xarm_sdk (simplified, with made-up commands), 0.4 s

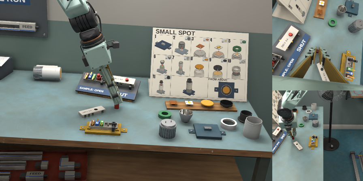R 542 818 48, 38 5 -92, 14 -99 0, 11. Camera 612 -471 688, 0 91 -42, 100 2 6
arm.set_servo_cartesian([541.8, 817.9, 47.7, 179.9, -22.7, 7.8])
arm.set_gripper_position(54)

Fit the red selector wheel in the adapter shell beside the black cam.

arm.set_servo_cartesian([541.8, 816.2, 56.8, 179.9, -22.7, 7.9])
arm.set_gripper_position(43)
